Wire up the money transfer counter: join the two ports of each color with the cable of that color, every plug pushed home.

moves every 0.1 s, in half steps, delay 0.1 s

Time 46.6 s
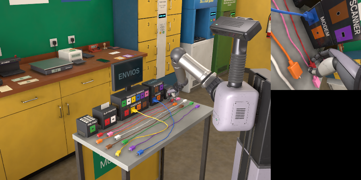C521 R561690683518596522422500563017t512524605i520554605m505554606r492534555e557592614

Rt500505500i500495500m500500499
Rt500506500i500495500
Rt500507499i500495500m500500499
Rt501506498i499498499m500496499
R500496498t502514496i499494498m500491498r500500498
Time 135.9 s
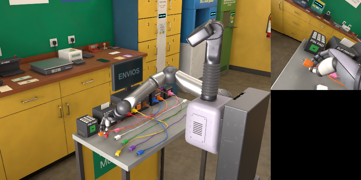C521 R453681559470594482449500586011t512527604i521552606m505549605r492534549e542607574

R575448559500540500500
R586454564502546500500t502515495i498491497m500494497r499501499e554460534
R590470569502548500500t502517495m500493497
R591480569502548500500t502518493i498490496m499492496
R591490571502548500500t502519493i498489496
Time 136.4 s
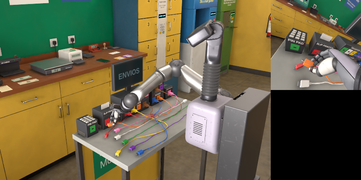C521 R467673570466594491473500596011t512527604i520552606m506549605r491536547e551600580

R591496571502548500500
R591498571500548498500
R591498571500548498500
R591500571500548498500t502516495i498490497m500493497
R591500569502548500500t502514496i498492498m500494498
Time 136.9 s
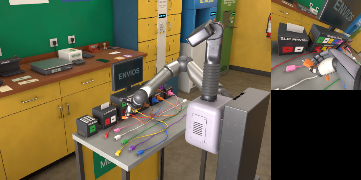C521 R487671586465593504508499600010t512528604i520552606m505549605r491536547e562596586

R591500569502548500500
R591498569502548500500i499491497
R589498571502548498500
R587500572502548498500e553508523
R582504576502548500500
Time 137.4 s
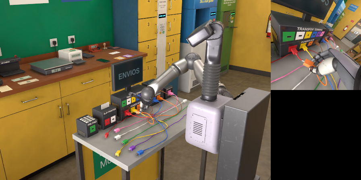C521 R506671602468593516542499591011t512527605i521552606m505549605r491536547e573595590

R571508582502548500500
R540520588502548500500
R504530591502546498500
R471536581502538498500
R455534564502526500500t502517494i498490497m500493496
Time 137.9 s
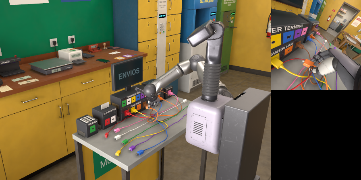C521 R518675622477593528573498568011t512527605i521551606m505549605r491536547e575601594

R462522539500514502500t503519493m500492496
Rt503520493i497489496m500491496
hold
R500498498502500500500t502515495i498491497m499494497
hold
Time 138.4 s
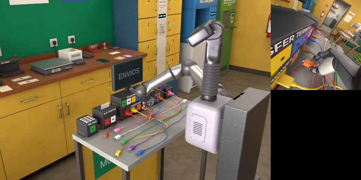C521 R513679629479593530579498561010t512527605i520552606m506548605r491536547e569605594

hold
hold
R489506507498500498500
R477512517497498494500
R473512519
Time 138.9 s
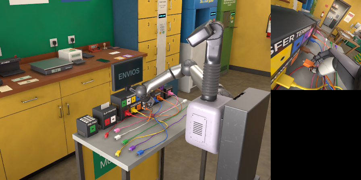C521 R513679630479593530579498561010t512527605i520552606m505548605r491536547e569605594

R478506515
R485500510500500500500
R487498508502504502500
R487498508507508507500
R485498506511510510500
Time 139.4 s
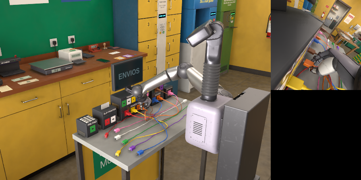C521 R508681633482594529579497562010t512527605i520552606m505548605r491536547e564608592

R485498506511508510500t503517495i499490497m500493497
Rt503518494i499489497m500492497
Rt504520493i498488496m500491496
hold
hold
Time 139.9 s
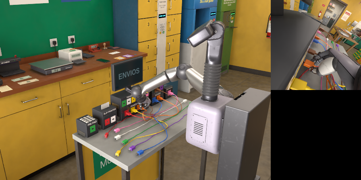C521 R507681634479592534582497557010t510528604i521551606m504549605r491536547e562609592

hold
hold
hold
R483496510493510495500
R476494513487520488500
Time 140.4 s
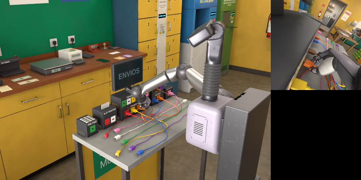C521 R507681634479592534582497557010t510528604i520551606m504549605r491536547e562609592

R468496514487528488500
R466498515493528495500
R470500514498518500500
hold
R489498505502490502500
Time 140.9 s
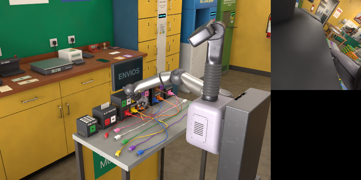C521 R505681635491595530590495542010t507531604i520553606m503553606r491536547e553616588

R498498500502474502500
R508500497507464507500
R517500492511460512500
R515500492509472509500
hold
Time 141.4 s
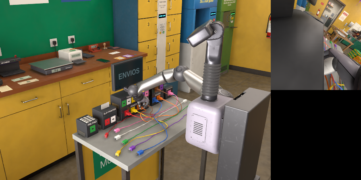C521 R506681635484594531583496556010t510529604i520553606m504551606r491536547e560611591

R505498493502494502500
hold
hold
hold
R503498496t502517493i498489496m500492496
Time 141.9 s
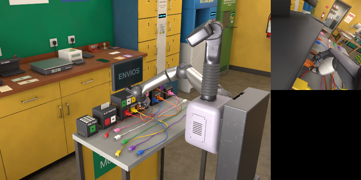C521 R507681634479592531578497562010t512528605i520552606m504549605r491536547e563608592

Rt501507497i499496498m501499498r501499503
Rt501496499i499504499m501507500r501499504
Rt501493500i499506499m501509500r501497506
R505494495t500492500i499506499m500509501r500499506
R505490495i500504500m500505500
R507480491t500498500m500501500
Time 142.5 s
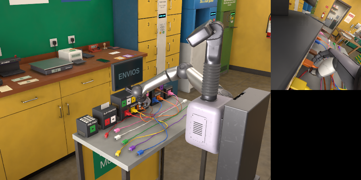C521 R507681634479593531578497562023t513522604i520557605m505557605r492533553e564608592

R512470484
R521462463498492500500
R530462442498482500500i500499500
R524468431498468500500
R509474431500458498500
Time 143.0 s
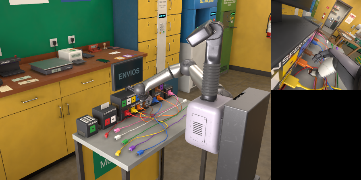C521 R510676629478593530576497565026t512520604i520559605m505558605r492534555e569603593

R491482436500454498500
R476488440498452498500
R465492445498452500500
R459494448498452500500
R454496451498452500500
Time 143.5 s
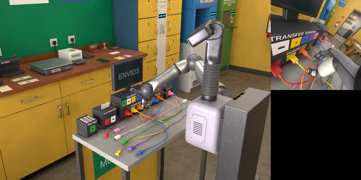C521 R508672616470593521551497586026t512520604i520558605m505558605r492534555e575597592

R452498453498452500500
R450498455500450500500
R450498455500450500500
R450498455500452500500e494506501
R450500455498452500500
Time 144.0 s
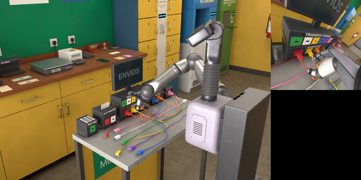C521 R498672606465593508517498598026t512520604i520558605m505558605r492534555e574596591

R449504457498452500500
R449504457498452500500
R449506457500452500500
R451508457500452500500
R451512457500450500500
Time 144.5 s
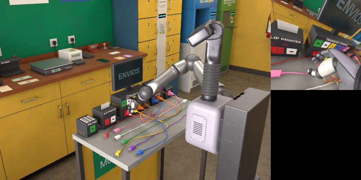C521 R487672596465594495482499598026t512520604i520558605m505558605r492534555e572597591

R451516457498450500500
R449518457498450500500
R453518459498454500500
R468512471500468500500
hold
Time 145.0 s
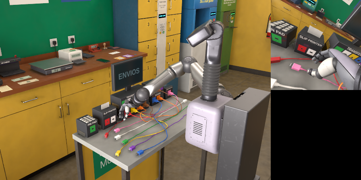C521 R476676587470594481446500584026t512520604i520558605m505558605r492534555e566600591

hold
hold
hold
R491524493
R484548488498500500500
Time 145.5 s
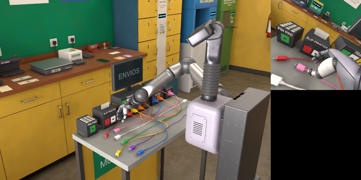C521 R475677586471594480442500582026t512520604i520558605m505558605r492534555e566601591

R482562485
R486560488
R493544493e483536504
R499530494
R500514498
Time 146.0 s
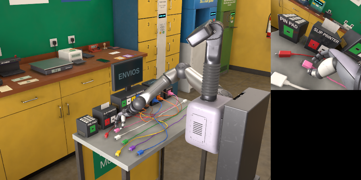C521 R472689584472594479442501582026t512520604i520558605m505558605r492534555e560609591

Rt500503500i500496500m500496500
R500502498t500504500
R500502498t500504500i500495500m500496500
Rt500504500i500495500m500496500
Rt500503500i500495500m500496500
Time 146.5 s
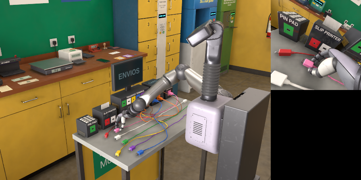C521 R472690584471594479442501582017t513524604i520553605m505554605r492534555e560609591

R500498498t500503500i500495500m500496500
Rt500499500i500501500m500495500
Rm500495500
R500498498i500501499m500495500
R500496498t500504499i500497499m500499499
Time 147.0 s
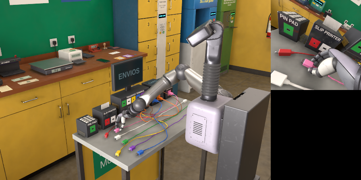C521 R472690584471594479442500582015t513523605i520553605m505547605r492534555e560609591

R500492498t501512497i499493498m500498498r500500498
R500482498t502519494i499490497m499495496
R500470498t502519494m499493497r500500497
R500454498m499493497
R500446498i498491497r500500498
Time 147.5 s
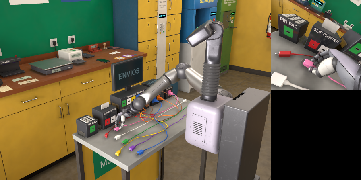C521 R472686584471594479442500582010t512526604i521551605m505548605r492534552e561607590

R501458496i498490497r500500498
Rt502518494m500492496r500500498
hold
Rr500500498
R500498498
hold
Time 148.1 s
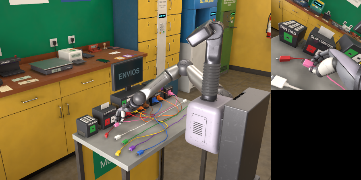C521 R472681584471594479442501582010t512526604i521551605m505547605r492534549e562603590

R508482503500506500500i498489497r500501498
R523452509502520500500
R536424515502532500500
R546410518502542500500
R553412523502544500500t503519493i497489496m499491496r500501499
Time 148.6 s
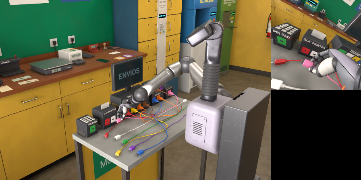C521 R476673586469594483453500588010t512526604i521550606m505547605r492535547e565599589

R558420530500546500500
R567434539500546500500e552468501
R574450547500546500500
R580466551502546500500
R581480556502546498500
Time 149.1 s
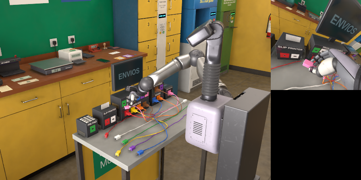C521 R491658595464593496488499599010t512526604i520550606m505547605r492536546e579589589

R581490557502546498500
R583496560502546498500
R583500560502546500500
R583500560502546500500
R583500560502546500500
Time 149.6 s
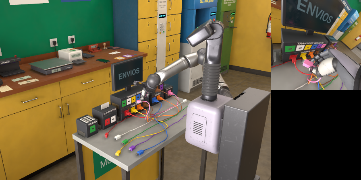C521 R507657607465593508518498598010t512526604i520550606m505547605r492536546e587588590

R581498559500546500500
R581498559500548500500
R581498559502548498500
R576500563502546498500e533516509
R569502570502546498500
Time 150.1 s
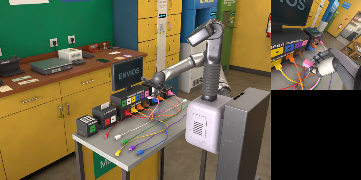C521 R526656622470593521553498585010t512526604i520550606m505547605r492536546e597590592

R548510577502546500500
R517516583502546500500
R483522580502540500500
R458522569502532500500
R457518551502520500500
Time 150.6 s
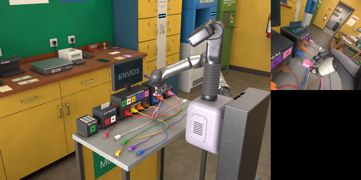C521 R531660638478593529575498566010t512526604i520550606m505547605r492536546e593593593

R470510526500510500500
hold
hold
R500498498502500500500
hold
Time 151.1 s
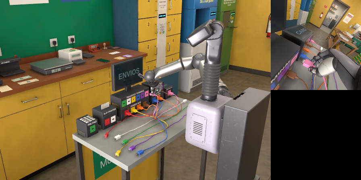C521 R526662643480593530579498561010t512526604i520550606m505547605r492536546e584596594

hold
R489506507500502498500
R478510515500504498500
R475510519
R477506517
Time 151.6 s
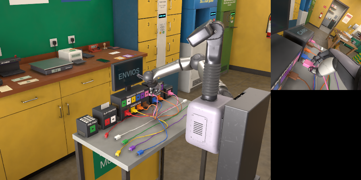C521 R523663646481593531580497559010t512526604i520550606m505547605r492536546e579598594

R484500512500502500500
R487498508502504500500
R487496506505508505500
R485498506511510510500
R485500506511508510500
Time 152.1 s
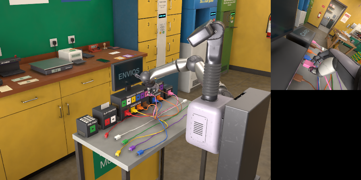C521 R522663647481593533582496557010t511526604i520550606m504547605r492536546e576599594

R485500506507504507500
hold
hold
R492500501498494498500
R501500496495490495500
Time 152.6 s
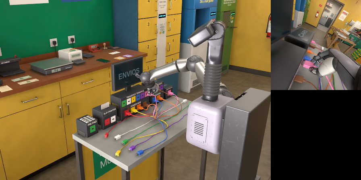C521 R522663648480591536584497554010t510527604i520550606m504548605r492536546e576599594

R508500489493488493500
R514500486493490495500
R514498486
hold
hold
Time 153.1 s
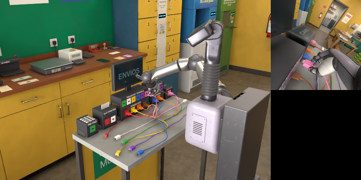C521 R523663646481593531580497559010t512526604i520551606m505547605r492536546e579598594

hold
hold
R496500501508498501500
R491500507516494504500
R487500508514496504500
R485498510508500503500
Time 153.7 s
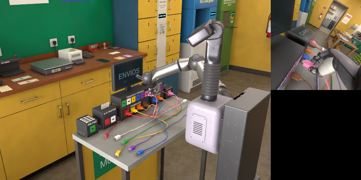C521 R523664646480592534580495560010t512526604i520550606m505547605r492536546e579598594

R485498510504506501500
R485498508502510500500
R485498506
hold
hold
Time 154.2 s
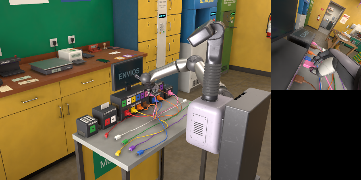C521 R521663648481591538582494557010t511526604i520550606m504547605r492536546e576599593

hold
R483502508504512503500
R475502509503522505500
R468502512503528505500
R466500515503528505500
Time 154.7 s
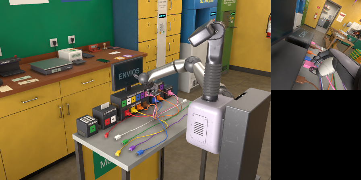C521 R520663648483590540586494550010t509527604i520550606m504549605r492536546e573600593

R468500516
R476502511
R487500506502490502500
R497502504502474502500
R506502499502464502500
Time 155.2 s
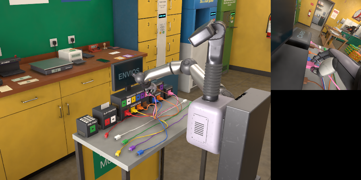C521 R519663649485590542589494545009t508529603i520551606m504551606r492536546e569602592

R513502496502460502500
R511500495502470502500
R507500495500484500500
hold
hold
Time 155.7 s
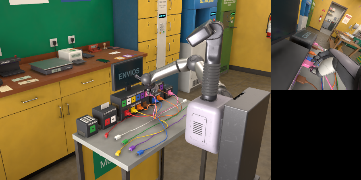C521 R520664649477589539579494561010t512527604i520551606m505548605r492536546e577598594

hold
Rt502517495i498490497m500493497r500500501
R501498496t502508498i499497498m500500499r500499504
Rt501497500i499505499m501508500r500497506
Rt501494500i500507499m500511500r500497506
R503496496t500493500i500507499m500510500r500499505
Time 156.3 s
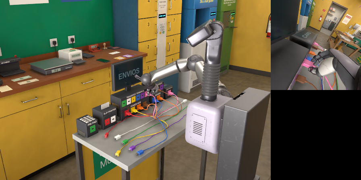C521 R520664648477589539579494561015t512525604i520553605m505552605r492534551e577598594

R505490495t500495500i500505500m500505500r500501504
R507480491t500498500i500502500r500501502
R514470484500498500500
R535464464500492500500
R560462444500482500500t500501500
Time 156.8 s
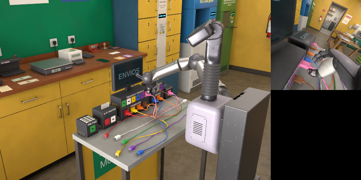C521 R523660646477589538579494562027t512519604i520559605m505559605r492534555e582595593

R578466428498472498500
R585472423498464498500
R583480423499462496500e641506491
R575486427498464498500e633522488
R549492448498474498500e592524490
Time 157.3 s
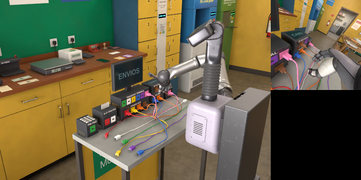C521 R538655633470590532564494577026t513520604i520559605m505559605r492534555e603591592

hold
hold
hold
hold
R500498498
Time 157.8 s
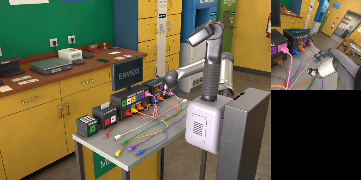C521 R543654628468590529557494582026t513520604i520559605m505559605r492534555e615594591

B501503500
B503513500
B506527499
B509540498
B511550498
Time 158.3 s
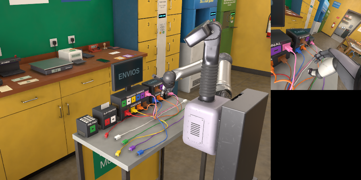C521 R538654624468590529557494582026t513520604i520559605m505559605r492534555e610594587

B513557498
B514560498
B514559498
B512554499
B510545499
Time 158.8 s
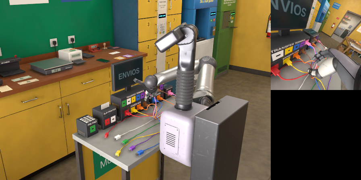C521 R509654604469590529558494581026t513520604i520559605m505559605r492534555e581594567

B507534499
B505521499
hold
hold
hold
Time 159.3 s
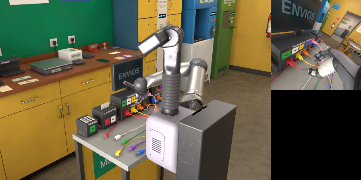C521 R501654599469590529558494581026t513520604i520559605m505559605r492534555e573594561

hold
hold
R481512477500492498500
R469526461500482498500
R464532453498470498500
